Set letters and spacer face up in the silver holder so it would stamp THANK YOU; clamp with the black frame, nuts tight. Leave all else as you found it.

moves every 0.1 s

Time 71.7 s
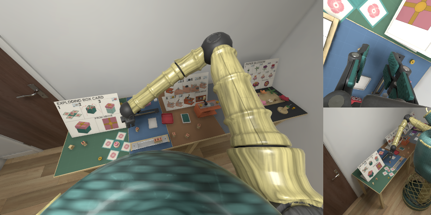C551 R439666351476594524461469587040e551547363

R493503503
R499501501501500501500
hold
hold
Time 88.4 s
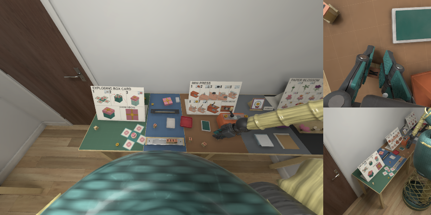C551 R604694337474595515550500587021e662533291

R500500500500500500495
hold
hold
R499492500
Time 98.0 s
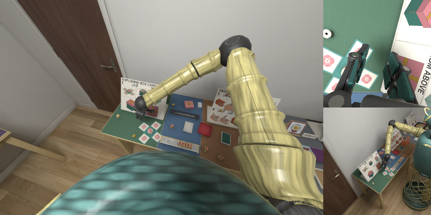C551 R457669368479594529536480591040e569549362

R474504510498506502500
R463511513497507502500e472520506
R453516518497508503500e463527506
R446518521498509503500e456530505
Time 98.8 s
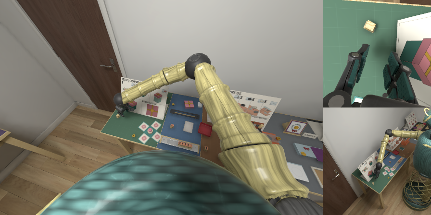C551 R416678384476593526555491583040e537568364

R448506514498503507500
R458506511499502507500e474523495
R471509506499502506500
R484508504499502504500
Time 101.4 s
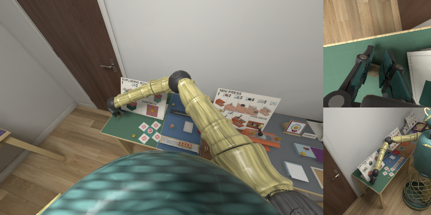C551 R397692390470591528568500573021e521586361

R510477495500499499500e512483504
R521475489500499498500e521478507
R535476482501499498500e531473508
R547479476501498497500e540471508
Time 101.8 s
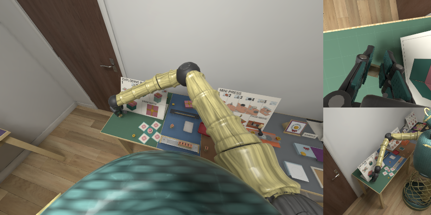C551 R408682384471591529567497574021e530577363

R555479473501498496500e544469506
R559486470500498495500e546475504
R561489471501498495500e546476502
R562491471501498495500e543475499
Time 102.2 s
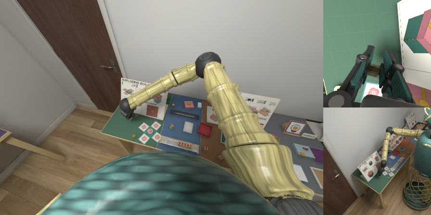C551 R433676371475592531564492576021e550566365

R563493471500498495500e543477497
R564494472499497494500e544479495
R564494474498495494500e546479493
R564498473497494495500e548482491
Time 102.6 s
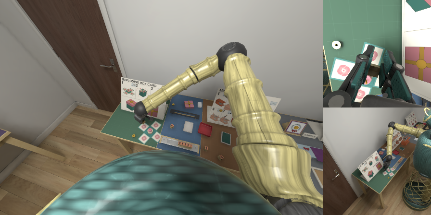C551 R461672359480594529559488580021e570555363

R565500473496493496500e552484488
R564503473494491497500e557486485
R562506471492490501500e563492480
R561507469491490504500e569496474
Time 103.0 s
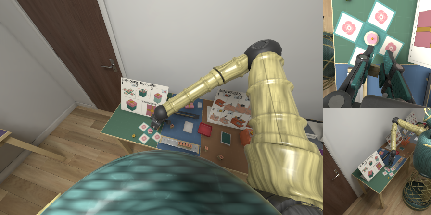C551 R488674347477596518547495588021e595551356

R560509466491489507500e573502467
R557510464491490509500
R552510465492491510500
R546512469493492510500
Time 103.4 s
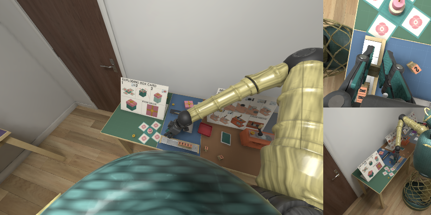C551 R511678332462593503534511594021e626551340

R533515477494493508500
R520518486496495505500
R509518494
R503515498499499500500
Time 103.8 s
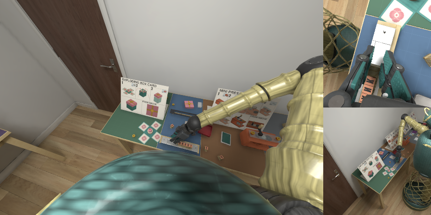C551 R519685326456590496527517595021e636554332

R500508499
hold
R500500500
R499500500
hold
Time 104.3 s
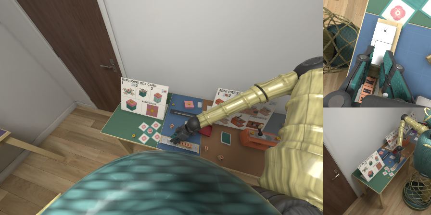C551 R519686326456590496527517595021e635555333

R501501500
R503503500
R504504499501500501500
R504504499
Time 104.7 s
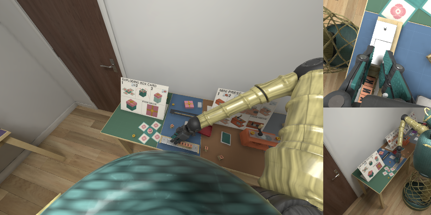C551 R521687326456590497527517595021e637557332

R502504499
R501504500
R500503501501500499500
R500501500502500499500
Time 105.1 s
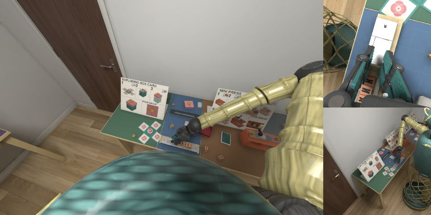C551 R521689326456590497527516595021e638559331

R500501498505500499500
R499501498509500498500
R499502497510500497500
R499502497510500497500
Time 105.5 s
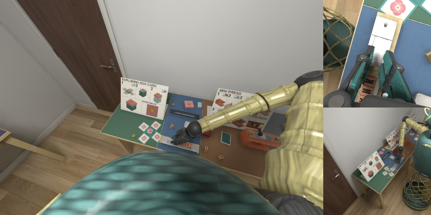C551 R521690325459591507527505596021e642567328

R499502498
R501502499502500500500
R501503499
R501503499
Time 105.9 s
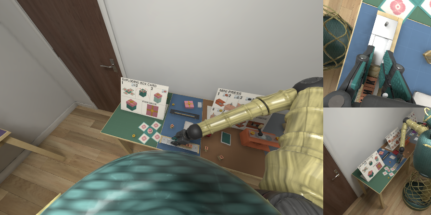C551 R521691325460591512527499596021e645572326

hold
hold
R500500499
hold
R500500499500500500510
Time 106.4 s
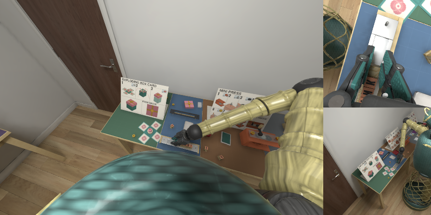C551 R521691325460591512527499596021e645572326

R500500499500500500509
hold
R499500500
R499499500
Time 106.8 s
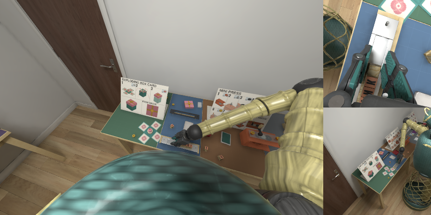C551 R521691325460591512527499596030e645572326

R499493500
R500486501499501500500
R501483509498505498500
R501482520497509496500
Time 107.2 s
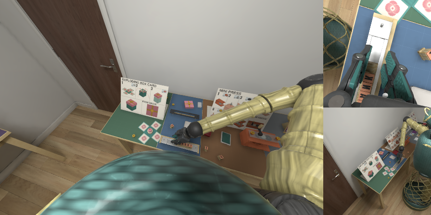C551 R522685327462592512532501595030e644568326

R503481535496512494500
R506480547495515493503
R509477556495518492500
R511473560495521492504
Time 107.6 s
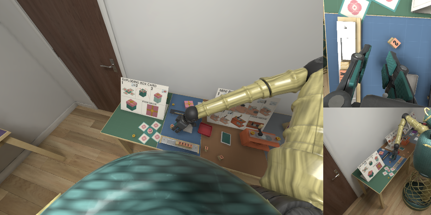C551 R525676348475596513554503584035e638552330

R516468558496525492500e488466502
R521464554497529493503e497472495
R526458545499533496500e506474486
R530452537501537498500e513476479
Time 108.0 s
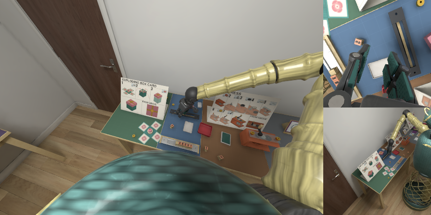C551 R535659370489598517586501551038e637539327

R532447530503540500500e520478472
R531444526504541503500e522480469
R527445525505542506500e520483470
R522447526506540507500e515485475
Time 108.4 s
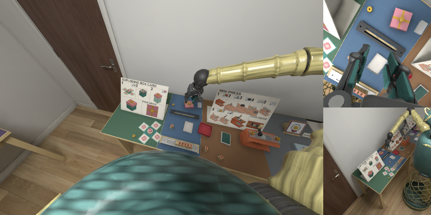C551 R548635382496596527599506492038e645530315

R515456526505536507500e509489484
R510468523505530507500
R505485516504522505500
R502497509503514503500
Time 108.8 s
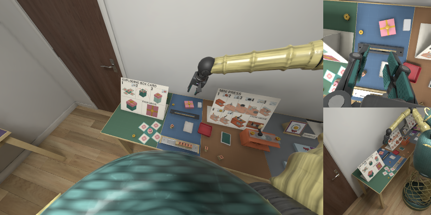C551 R552624390500594534587517454038e647527310

R500501504501507502500
hold
R500500500
R499500500
hold
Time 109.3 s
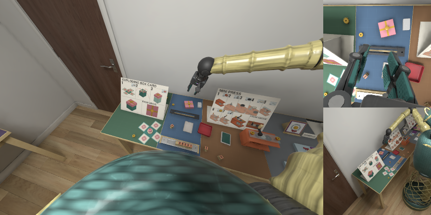C551 R552624391500594534585518451038e647527311

hold
hold
R499499499
hold
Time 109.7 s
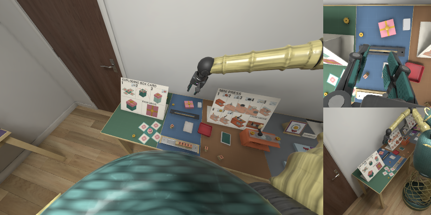C551 R552624391500594535585518451038e647527311

R499500500
hold
R499500500
R500499499 B500500504
B500500513
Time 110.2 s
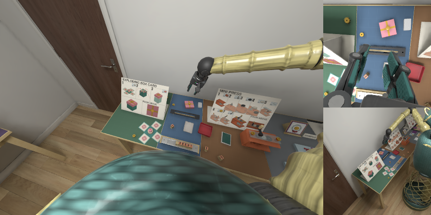C551 R552624391500594535585518451038e647527310

R499500500 B500500526
B500500539
R497500502 B500500550
R497500501 B500500560
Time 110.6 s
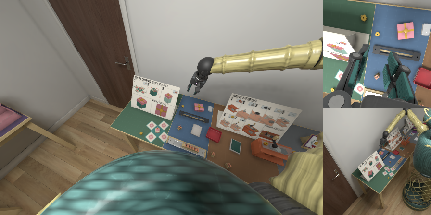C551 R552624391500594535585518451038e649527307

B500500568
B500500573
B500500575
R498499500 B500500573
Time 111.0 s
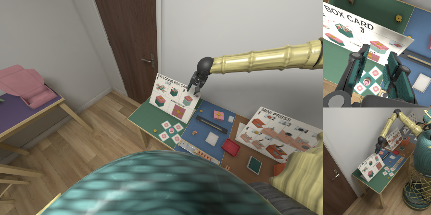C551 R551624391500594534585518451038e649527307

B500500570
B500500564
R500500499 B500500556
R501500499 B500500545
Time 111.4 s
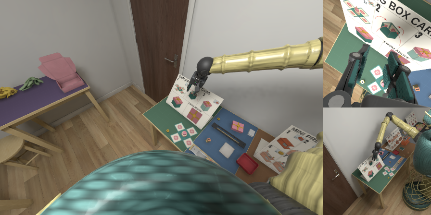C551 R551624391500594534586518451038e648527308

B500500533
R501499499 B500500519
R501499499
R502499499
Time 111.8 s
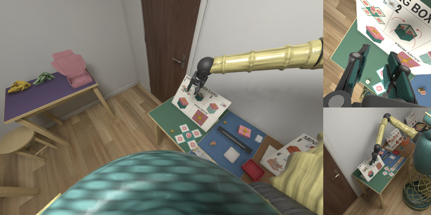C551 R552624391500594534586518451038e647527311

R501500499
hold
hold
hold
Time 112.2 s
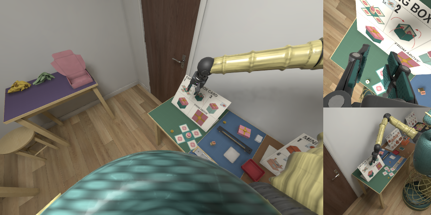C551 R552624391500594534586518451038e647527311

hold
R502493504499504501500
R505488510499508503500
R510485520499512504500
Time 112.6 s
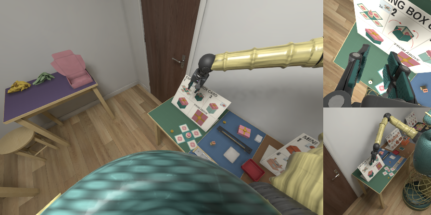C551 R554621394500594534581520444038e647526310

R517486530498516505500
R524488541498519506500e498503504
R530493549499521506500e497508508
R534500552500521506500e497510510
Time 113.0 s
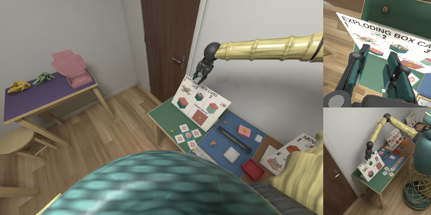C551 R565617412501595531559524423038e646527312

R536506552501521507500e497513511
R538515548502521507500e498517511
R539524544503520506500e498519511
R537535539502521507500e497522513
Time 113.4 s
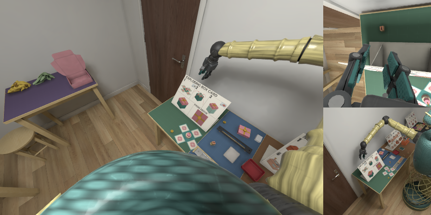C551 R582625433501595532530530409038e645534317

R532544535500524508500e494525517
R524551529497527508500e488527523
R516556525494530509500e481528528
R508561521490534508500e473532533
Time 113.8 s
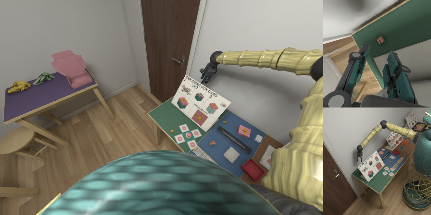C551 R592648445500597524485524404038e639545327

R502562518488536507500e466535537
R497561514487536505500e463538536
R495557511488533503500e463539532
R494549507491525501500e469534523
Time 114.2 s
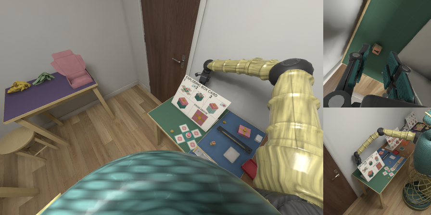C551 R591673451500600505438504421038e624562342

R495539504494518500500
R497527501497511500500
R498517500499505500500
R498508500500502500500
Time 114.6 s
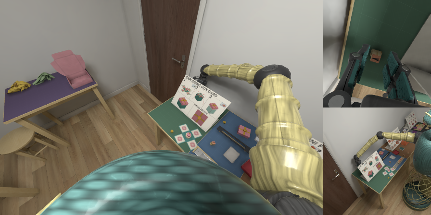C551 R590684452500600500428499431038e616571348

hold
hold
R501499499
hold
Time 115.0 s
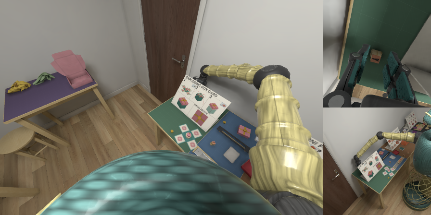C551 R590685452500600500427500431038e616572348

hold
hold
R500499500
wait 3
R499505499
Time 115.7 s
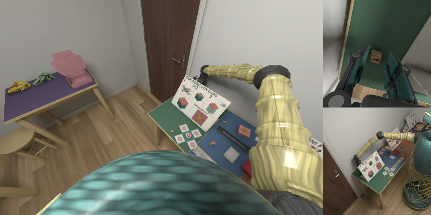C551 R591685452500600500428500431038e616572348

R499511498
R499515498
R499515499500501500500
R499515499e497512502
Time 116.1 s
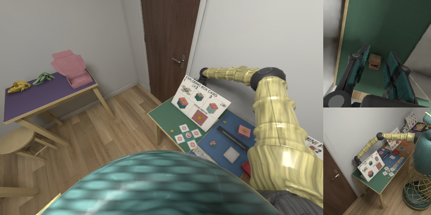C551 R590691451500600500427500432038e615575348

R499513499e499513501
R499511500
R499509500
R499504500
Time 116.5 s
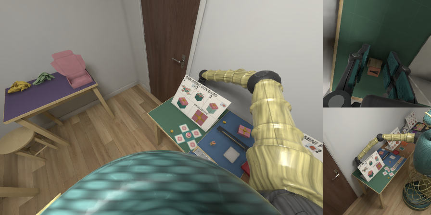C551 R590696451500600500427500432038e614579349

hold
hold
hold
R500500500500500500478
hold
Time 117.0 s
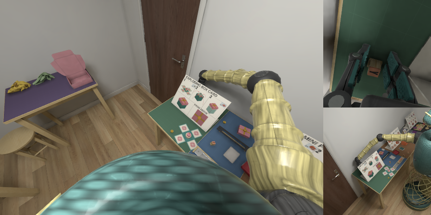C551 R591696451500600500427500432038e614579349

hold
R499499499
hold
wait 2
R499500500500500500495
